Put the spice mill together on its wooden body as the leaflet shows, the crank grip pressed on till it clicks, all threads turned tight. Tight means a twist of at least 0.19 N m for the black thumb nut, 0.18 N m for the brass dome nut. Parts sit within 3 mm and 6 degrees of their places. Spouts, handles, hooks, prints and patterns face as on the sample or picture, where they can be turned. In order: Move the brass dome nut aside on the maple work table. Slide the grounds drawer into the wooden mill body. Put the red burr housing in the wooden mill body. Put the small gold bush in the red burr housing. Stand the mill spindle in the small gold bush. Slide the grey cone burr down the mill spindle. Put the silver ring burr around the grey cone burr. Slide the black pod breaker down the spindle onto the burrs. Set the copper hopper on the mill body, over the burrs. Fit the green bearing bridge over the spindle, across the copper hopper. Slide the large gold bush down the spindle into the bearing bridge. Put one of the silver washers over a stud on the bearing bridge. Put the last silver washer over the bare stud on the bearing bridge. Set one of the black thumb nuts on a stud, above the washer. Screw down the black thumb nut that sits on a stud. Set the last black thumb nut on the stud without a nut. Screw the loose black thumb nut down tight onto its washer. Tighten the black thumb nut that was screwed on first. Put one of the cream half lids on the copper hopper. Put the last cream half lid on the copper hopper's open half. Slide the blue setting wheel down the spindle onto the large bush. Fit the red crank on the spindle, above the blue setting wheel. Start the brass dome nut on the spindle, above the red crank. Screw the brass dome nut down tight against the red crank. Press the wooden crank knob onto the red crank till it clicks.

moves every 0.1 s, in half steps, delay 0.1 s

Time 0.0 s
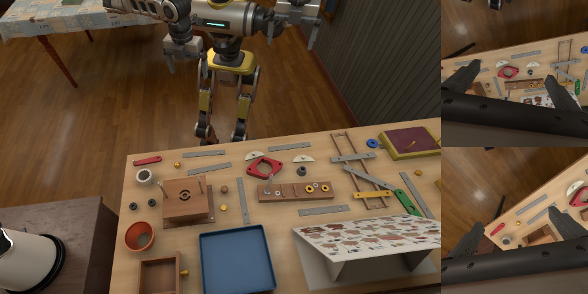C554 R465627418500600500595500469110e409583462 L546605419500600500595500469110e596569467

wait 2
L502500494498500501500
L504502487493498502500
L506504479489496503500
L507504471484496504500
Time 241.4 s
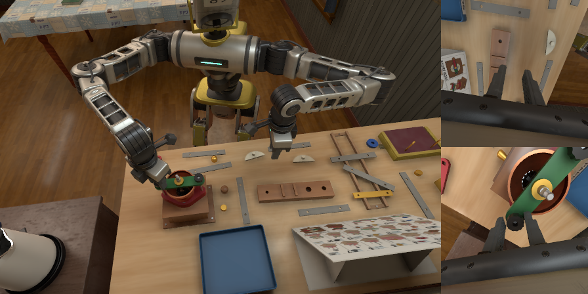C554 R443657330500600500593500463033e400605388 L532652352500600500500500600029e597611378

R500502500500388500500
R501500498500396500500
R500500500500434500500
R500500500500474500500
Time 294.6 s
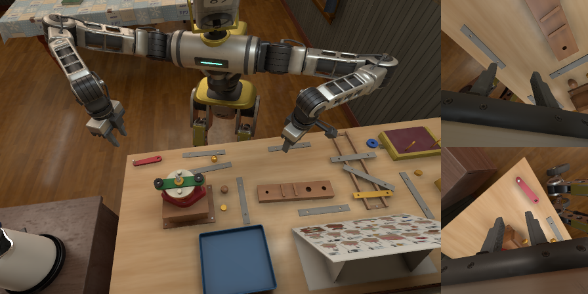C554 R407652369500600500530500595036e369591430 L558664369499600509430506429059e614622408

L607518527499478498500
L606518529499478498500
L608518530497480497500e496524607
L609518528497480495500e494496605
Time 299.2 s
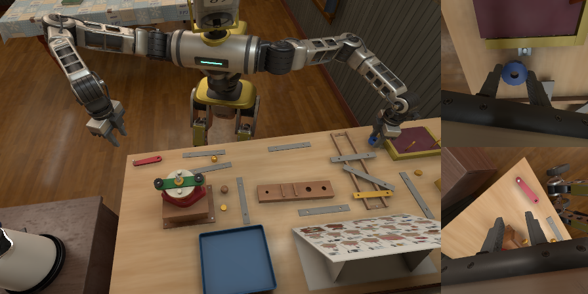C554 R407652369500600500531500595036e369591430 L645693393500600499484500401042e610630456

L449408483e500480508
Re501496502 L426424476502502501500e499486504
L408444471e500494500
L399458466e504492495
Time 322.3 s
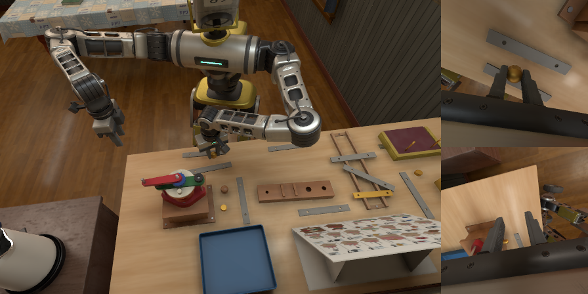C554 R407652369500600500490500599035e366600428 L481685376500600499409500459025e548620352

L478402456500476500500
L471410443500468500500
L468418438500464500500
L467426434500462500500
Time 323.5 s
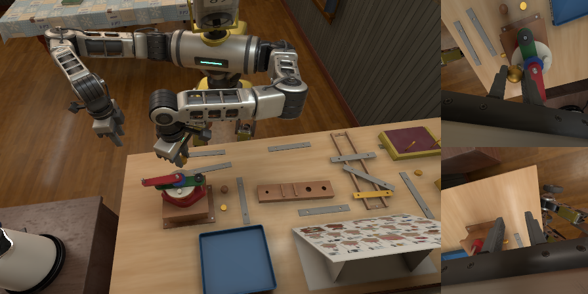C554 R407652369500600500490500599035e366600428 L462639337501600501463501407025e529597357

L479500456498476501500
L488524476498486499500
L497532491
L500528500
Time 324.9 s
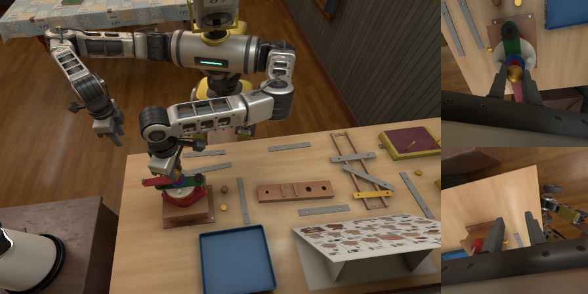C554 R407652369500600500490500599035e366600428 L459647332501600500474500404025e526601356

L500512500
L500508500
hold
hold
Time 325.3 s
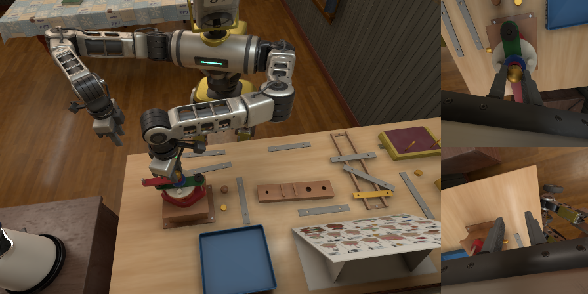C554 R407652369500600500490500599035e366600428 L459648332501600500474500404025e526602356

R511496483500500492503
R523490465501500482500
R534486449504500472500
R541484439504500466500
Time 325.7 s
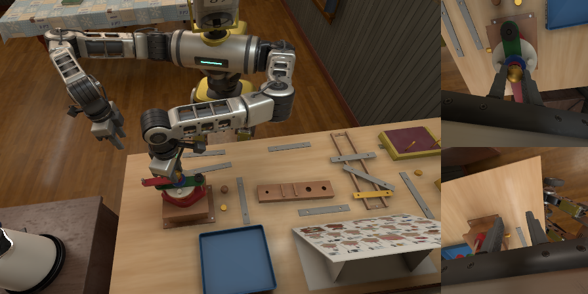C554 R411650363511599501490500599038e368600424 L459648332501600500474500404025e526602356

R545482434504498464500
R545480434504498464500
R543480433504500464500
R543480433503500463500
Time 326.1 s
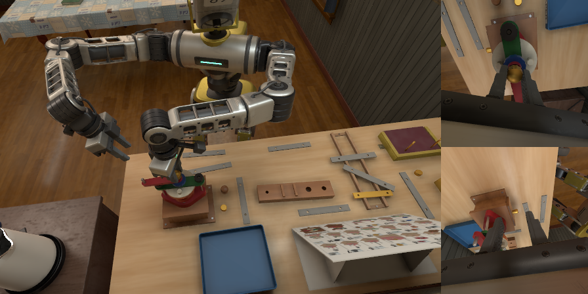C554 R421646349537593505489499599038e373602413 L459648332501600500474500404025e526602356

R545480434503500463500
R545480434503500463500
R543480433503500461500
R540486437504500466500
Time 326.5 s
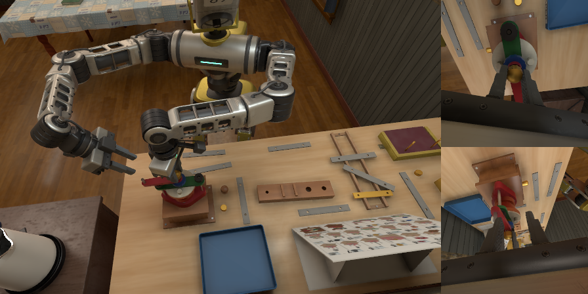C554 R430642335561579507488500599038e381607401 L459648332501600500474500404025e526602356

R529516457503500476500
R521548477501500488500
R519552493499502496500
R525540501
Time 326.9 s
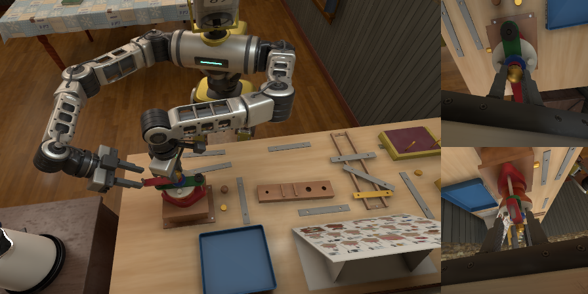C554 R436648329570571509488500599038e386613395 L459648332501600500474500404025e526602356

R524528503
R520522502500500500500
R512512501
hold
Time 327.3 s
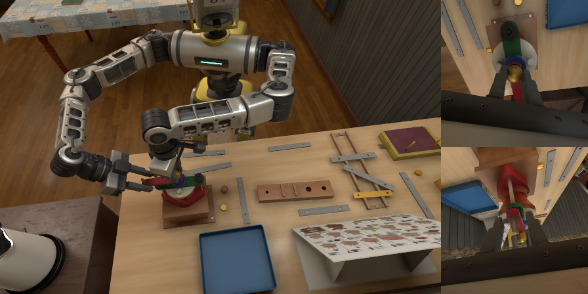C554 R440653330570571508488500599038e386615395 L459648332501600500474500404025e526602356

hold
hold
R499500496500498500500
R499500496500496500484
hold
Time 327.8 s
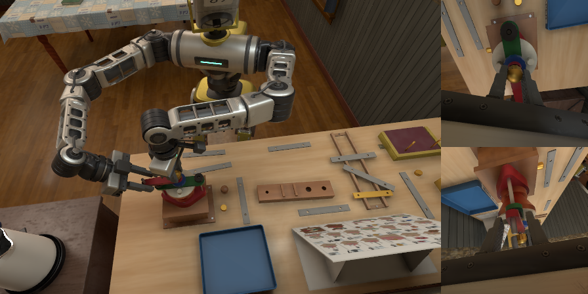C554 R440653329570571509487500599038e387615395 L459648332501600500474500404025e526602356

hold
R499500498
hold
hold
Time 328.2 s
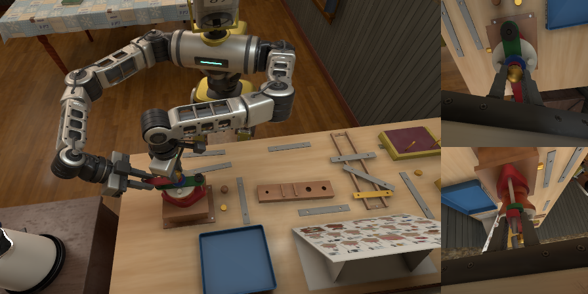C554 R440653329570571509487500599022e387616394 L459648332501600500474500404025e526602356

hold
L500506500502542501500
L500506500502586501500
L500506500500606500500
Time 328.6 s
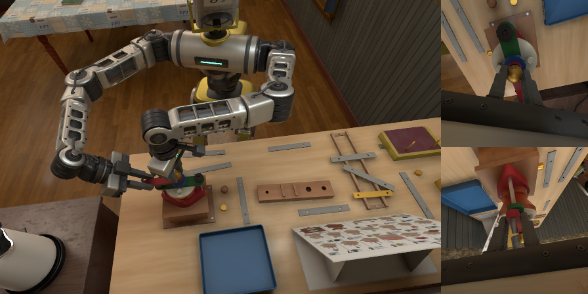C554 R440653329570571509487500599022e387616394 L459648332500600500447500415025e526602356

L500506500500608500500
L500506500502608501500
L500506500502608501500
L500506500500608500500
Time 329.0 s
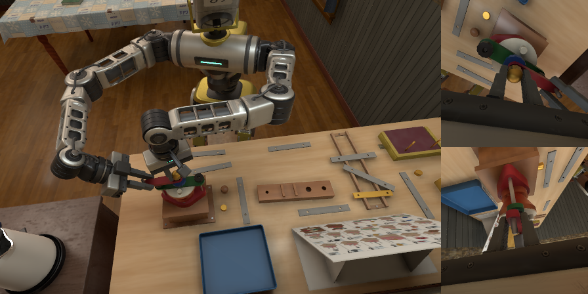C554 R440653329570571509487500599022e387616394 L459648332500600500403500477025e526604356

L500506500500608500500
L500506500502608501500
L500506500502610501500
L502506501500610500500
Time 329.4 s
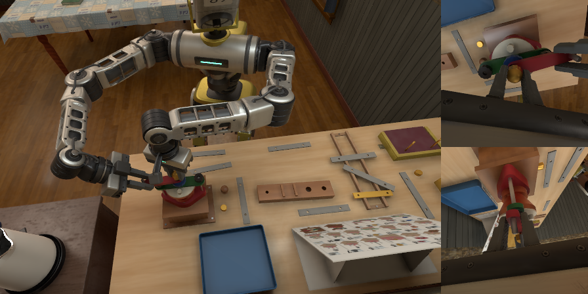C554 R440653329570571509487500599022e387615394 L459648332500600500415500553025e526605355

L502506501500608500500
L500506500502608499500
L500506500501608498500
L502506501500608500500
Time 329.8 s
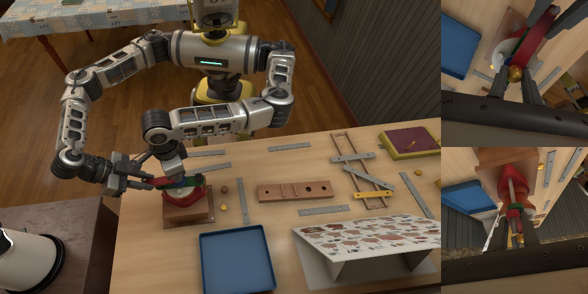C554 R440653329570571509487500599022e387615394 L459648332500600499486501599025e526606355

L502504501502608501500
L500504500501608498500
L500504500501608498500
L502504501501608498500
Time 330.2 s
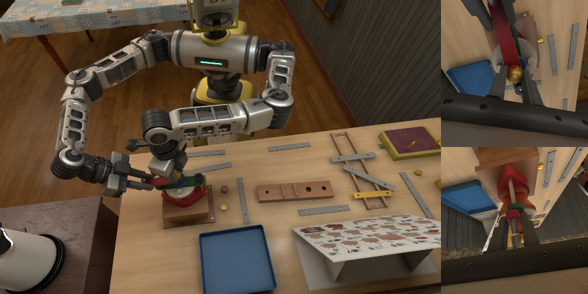C554 R440653329570571509487500599022e387616394 L459648332500600500552500585025e526607355

L502504501500608500500
L502504501500608500500
L500504500501608498500
L500504500501610498500
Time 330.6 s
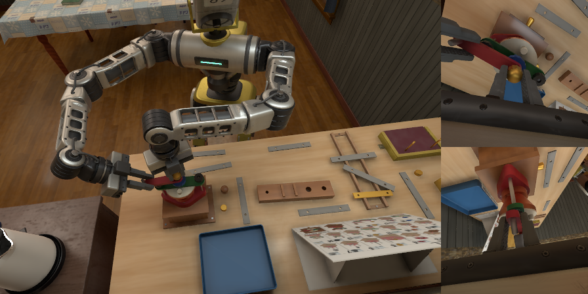C554 R440653329570571509487500599022e387615394 L459648332500600500597500524025e526608355

L500504500500610500500
L502504501500608500500
L500504500500608500500
L500504500500608500500
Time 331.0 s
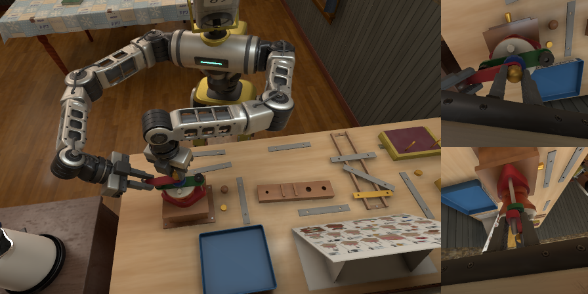C554 R440653329570571509487500599022e387615394 L459648332500600500586500448025e526608355

L500504500500602500500
L500504500500566500500
hold
hold
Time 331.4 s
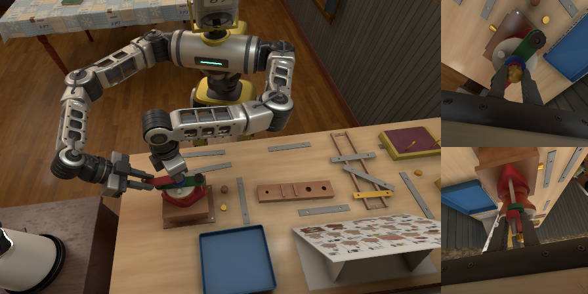C554 R440653329570571509487500599022e387615394 L459648332500600500552500415025e525609355

hold
L500504500500500500510
L500504500500500500507
hold
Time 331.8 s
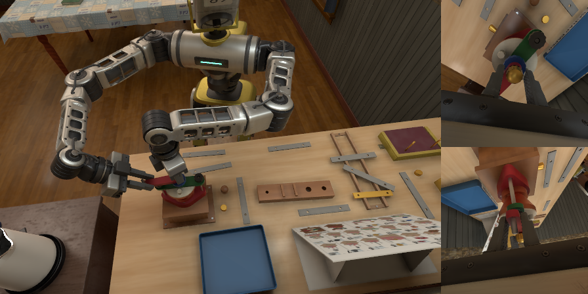C554 R440653329570571509487500599022e387616394 L459649332500600500552500415032e525609355

hold
L500500500500492500500
L500504500500478500500
L500504500500452500500
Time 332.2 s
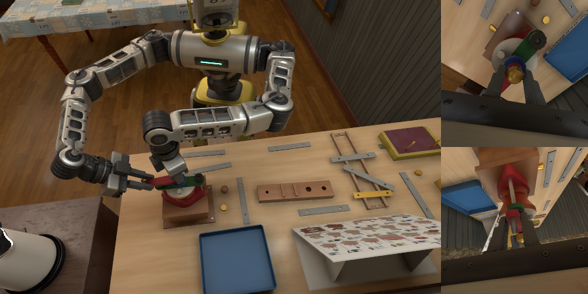C554 R440653329570571509487500599022e387615394 L459649332500600500558500419032e526609355

L500502500500420500500
L500500500500398500500
L500500500500390500500
L500500500500390500500
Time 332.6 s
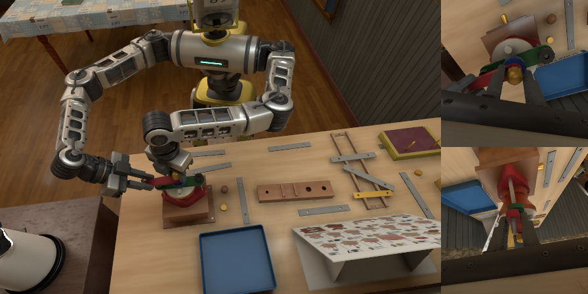C554 R440653329570571509487500599022e387615394 L459649332500600500596500473032e526609355

L500500500500392500500
L500500500500392500500
L501500498500390500500
L501500498500390500500
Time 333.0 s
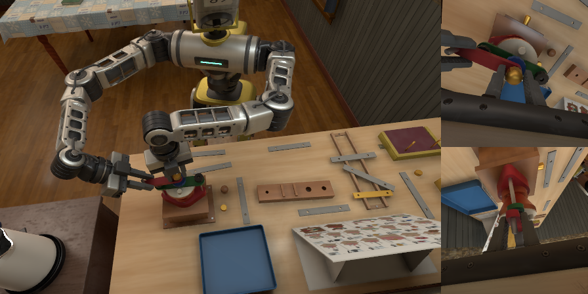C554 R440653329570571509487500599022e387615394 L459649332500600500587500550032e526608355

L500500500500390500500
L500500500500390500500
L500500500500390500500
L500500500500392500500
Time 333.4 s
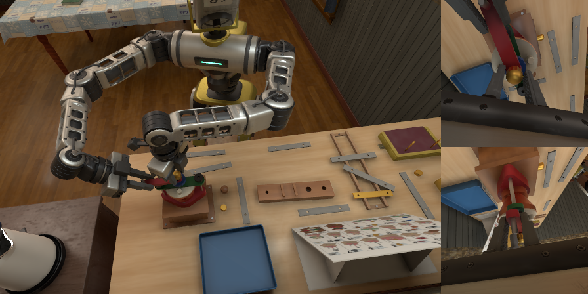C554 R440653329570571509487500599022e387615394 L459649332500600500524500597032e526607355

L500500500500392500500
L500500500500390500500
L500500500500390500500
L500500500500390500500
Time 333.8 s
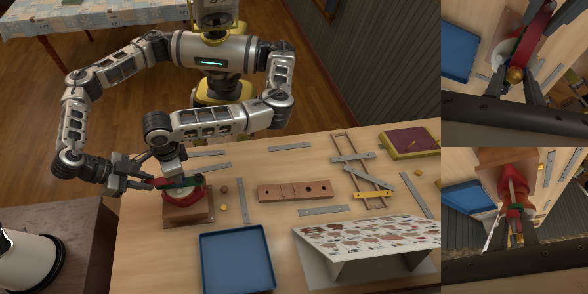C554 R440653329570571509487500599022e387615394 L459649332500600500448500585032e526607355

L500500500500392500500
L500500500500392500500
L500500500500390500500
L500500500500390500500e501486502
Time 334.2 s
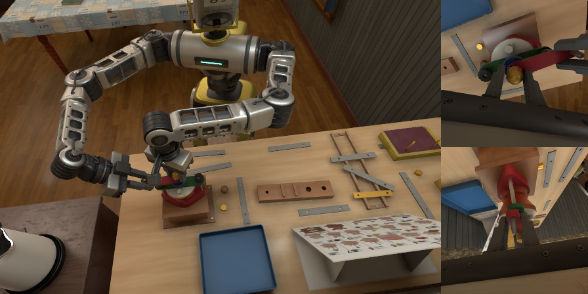C554 R440653329570571509487500599022e387615394 L459649332500600500402500522032e526606355

L500500500500390500500
L500500500500392500500
L500500500500392500500
L500500500500390500500
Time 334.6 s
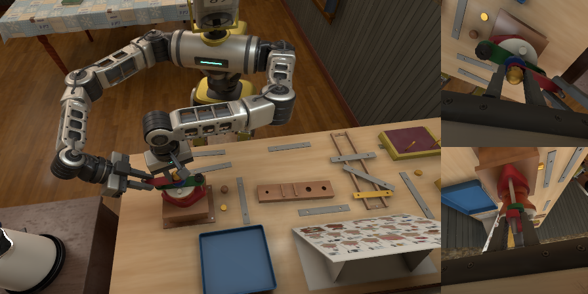C554 R440653329570571509487500599022e387616394 L459649332500600500422500437032e526603356

L500500500500390500500
L500500500502390501500
L499500502502390501500
L500500500501414498500
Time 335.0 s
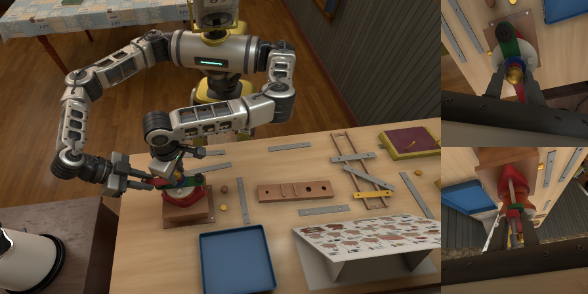C554 R440653329570571509487500599022e387616394 L459649332500600500490500401032e527602356

L500500500501458498500
hold
hold
L500500500500500500469
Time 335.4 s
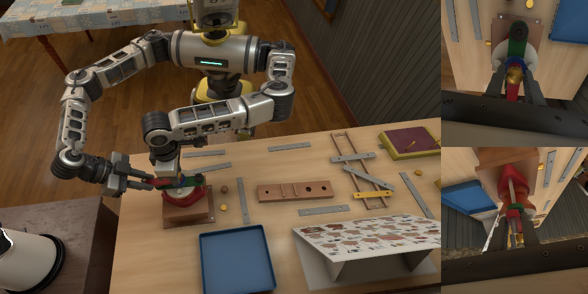C554 R440653329570571509487500599022e387615394 L459649332500600500500500400032e526601356

hold
hold
hold
L500500500499526502500
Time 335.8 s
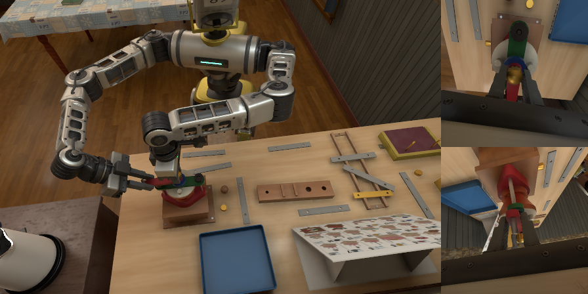C554 R440653329570571509487500599022e387616394 L459649332500600500500500400026e526601356

L500500500499568502500
L500500500500600500500
L500500500500610500500
L500500500500612500500
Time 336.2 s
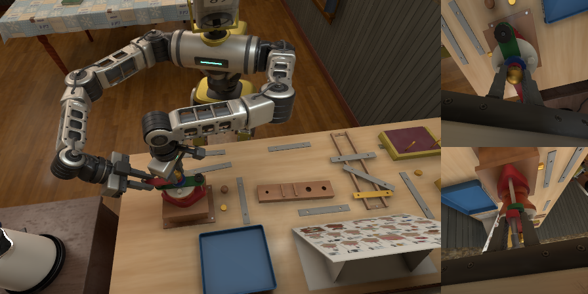C554 R440653329570571509487500599022e387615394 L459649332500600500441500419026e526603356

L500500500499614502500
L500500500500614500500
L500500500500612500500
L500500500500612500500
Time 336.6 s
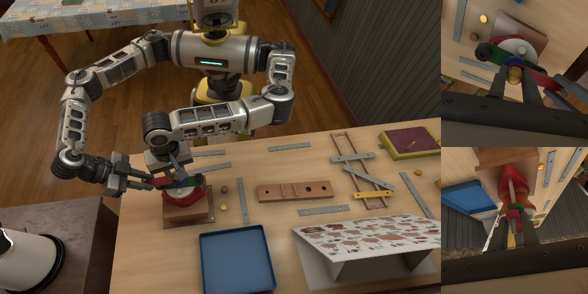C554 R440653329570571509487500599022e387615394 L459649332500600500401500488026e526604355

L500500500500612500500
L500500500502612501500
L500500500502612501500
L500500500500614500500
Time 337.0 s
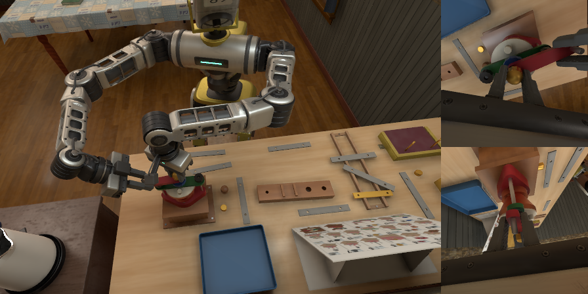C554 R440653329570571509487500599022e387615394 L459649332500600500424500564026e526606355

L499500502500614500500
L500498500500612500500
L500498500500612500500
L502498501500612500500
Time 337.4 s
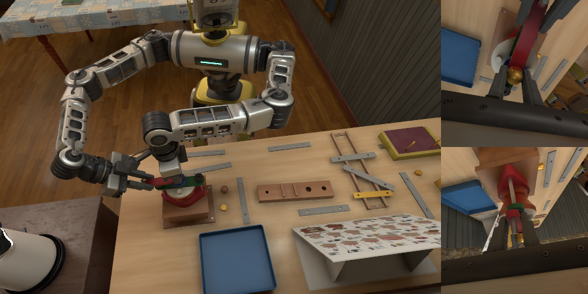C554 R440653329570571509487500599022e387616394 L459649332500600500506500600026e526607355

L502498501500612500500
L500498500500612500500
L500498500500612500500
L500498500500614500500
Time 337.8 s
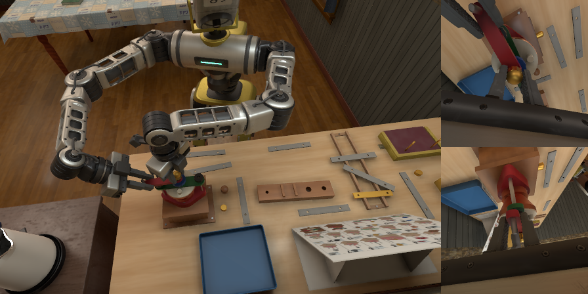C554 R440653329570571509487500599022e387615394 L459649332500600500577500564026e526608355

L500498500500614500500
L500498500500612500500
L500498500500612500500
L500498500500612500500
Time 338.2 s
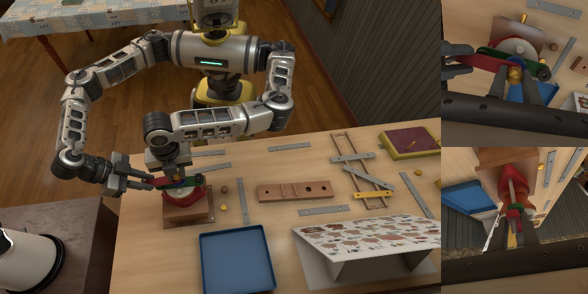C554 R440653329570571509487500599022e387615394 L459649332500600500600500497026e526608355

L500498500500612500500
L500498500500612500500
L500498500500614500500
L500498500500588500500
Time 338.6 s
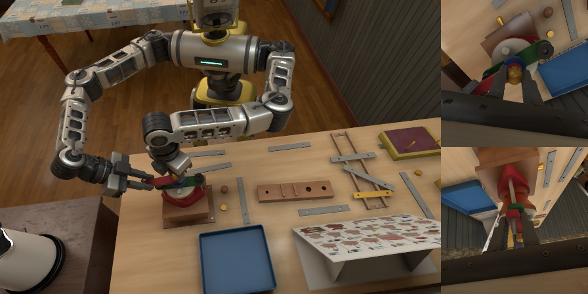C554 R440653329570571509487500599022e387615394 L459650332500600501566500425026e525609355

L500498500500544500500
hold
hold
hold
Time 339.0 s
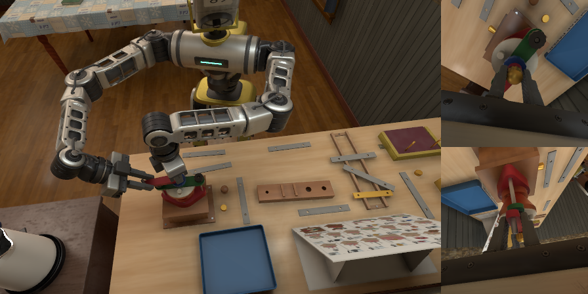C554 R440653329570571509487500599022e387615394 L459649332500600501550500413026e525609355

hold
L500496500
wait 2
L500496500498500501510
L500496500498500501506
L502496501500500500500
hold
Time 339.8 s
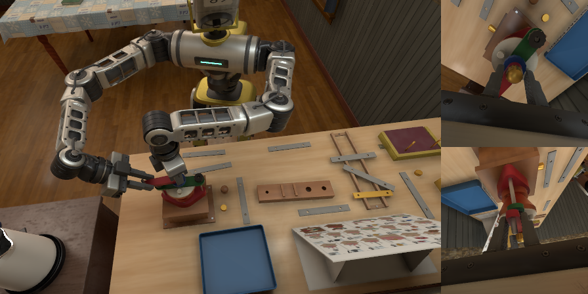C554 R440653329570571509487500599022e387615394 L459649332500600500550500413032e526609355

L500502500500476500500
L499502502500432500500
L500500500500400500500
L500500500500390500500
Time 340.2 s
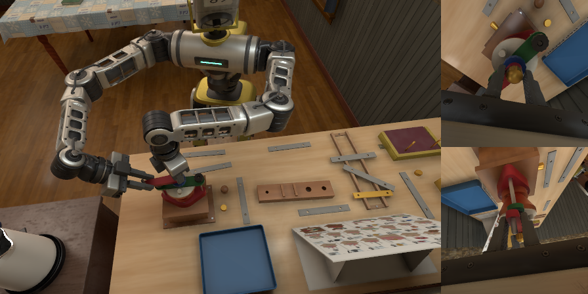C554 R440653329570571509487500599022e387616394 L459649332500600500575500434032e526609355

L500500500500388500500
L500500500500388500500
L500500500500388500500
L500500500500386500500
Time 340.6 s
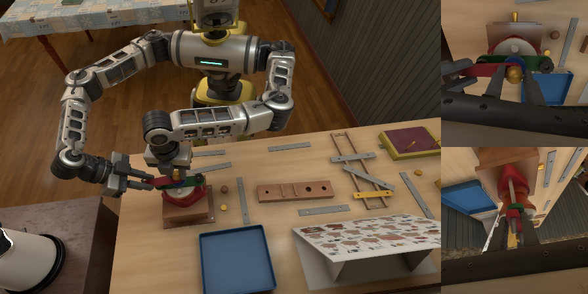C554 R440653329570571509487500599022e387616394 L459649332500600500600500509032e526608355

L500500500500386500500
L500500500500388500500
L500500500502388501500
L500500500502388501500
